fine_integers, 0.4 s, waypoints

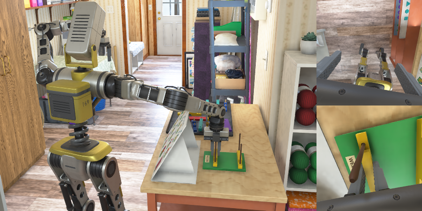R 199 -601 42, 0 0 -100, 27 -96 0, 17. L 381 134 403, 0 0 -100, 0 -100 0, 110. Base. Camera -1211 -990 797, 85 41 -34, 43 -90 -3
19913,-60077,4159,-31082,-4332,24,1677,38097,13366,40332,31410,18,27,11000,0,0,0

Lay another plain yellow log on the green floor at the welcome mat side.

19874,-60036,3919,-31087,-4336,10,0,38082,13379,40337,31409,17,25,11000,-2,1,0
